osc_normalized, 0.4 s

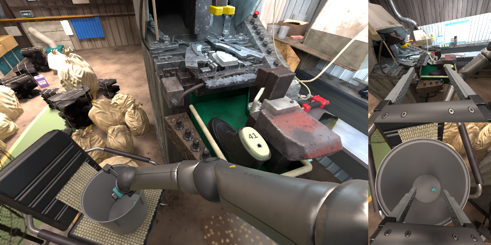R 445 124 700, 35 30 -89, 62 -78 -2, 70. L 375 109 1330, 21 -94 -25, -98 -19 -8, 80. Camera 89 -26 1345, 70 -23 -68, -31 -95 0

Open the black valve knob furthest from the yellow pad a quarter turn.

[0.050, -0.001, 0.438, -0.012, 0.029, -0.050, -0.74, 0.000, 0.000, 0.000, 0.000, 0.000, 0.000, -1.00]
